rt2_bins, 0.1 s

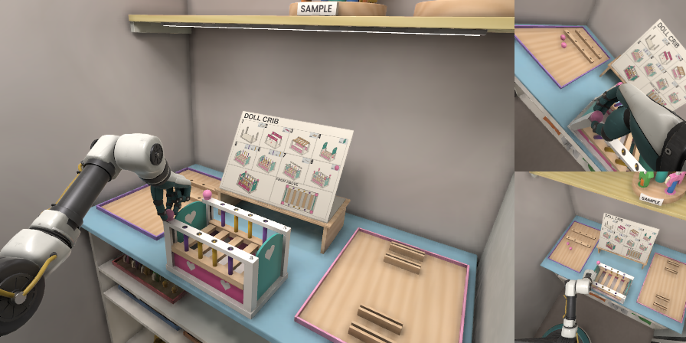R 533 -279 180, 0 1 -100, 100 -6 0, 18, tips 15 29 124, 24 62 125, 6 63 126, -10 40 61, -21 40 54. Base. Camera -100 -637 601, 90 19 -40, 22 -97 3

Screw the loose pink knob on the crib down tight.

0 128 128 128 128 129 87 245 128 128 128 128 128 128 128 128 128 128 128 128 128 128 127 128 128 128
